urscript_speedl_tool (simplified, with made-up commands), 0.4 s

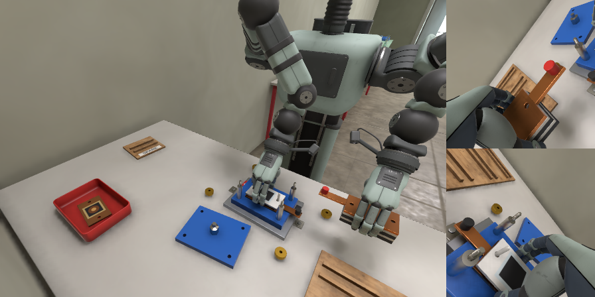R 122 412 416, 0 100 -2, -60 -1 -80, 52, tips 13 6 104, 20 70 106, 5 70 105, -8 36 47. L 293 353 296, 1 100 0, 62 -1 78, 50, tips 12 -7 104, 17 -70 105, 3 -70 105, -10 -70 102. Base. Camera 1239, 1 54 84, 100 -2 0

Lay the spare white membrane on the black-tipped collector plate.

right: speedl(in_tool([0.000, 0.001, 0.012, 0.00, 0.00, 0.00]), a=5)
right: rq_move(138)
right: set_thumb([0.000, 0.000, 0.000])
right: set_index([0.000, 0.000, 0.000])
right: set_middle([0.000, 0.000, 0.000])
right: set_ring([0.000, 0.000, 0.000])
left: speedl(in_tool([0.000, 0.000, 0.000, 0.00, 0.00, 0.00]), a=5)
left: rq_move(142)
left: set_thumb([0.000, 0.000, 0.000])
left: set_index([0.000, 0.000, 0.000])
left: set_middle([0.000, 0.000, 0.000])
left: set_ring([0.000, 0.000, 0.000])
set_base([0.000, 0.000, 0.000])
